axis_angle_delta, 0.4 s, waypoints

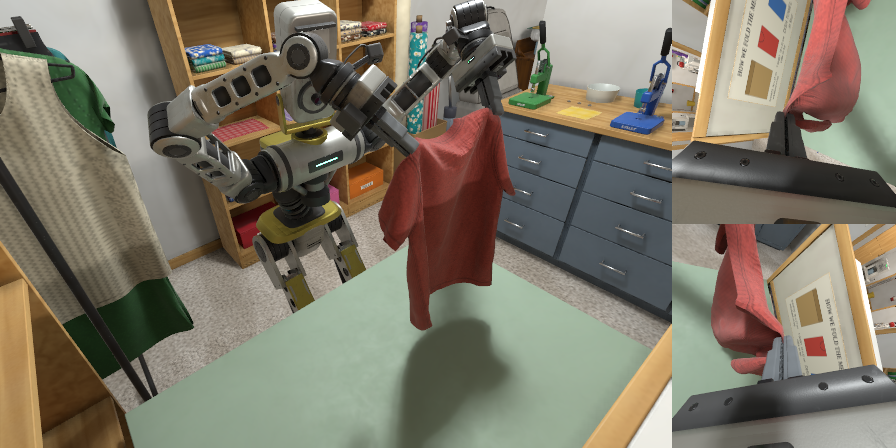R 518 -121 1280, 64 42 -64, 70 0 71, 2. L 519 111 1278, 65 -38 -65, -71 0 -71, 2. Base. Camera 895 -536 1523, -67 47 -57, 61 79 -7

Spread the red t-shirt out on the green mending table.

right position: 0.0 0.0 0.0; rotation: 0.21 -0.98 -0.02 0.1; gripper: 0.0
left position: 0.0 0.0 0.0; rotation: -0.79 -0.02 0.62 0.1; gripper: 0.0
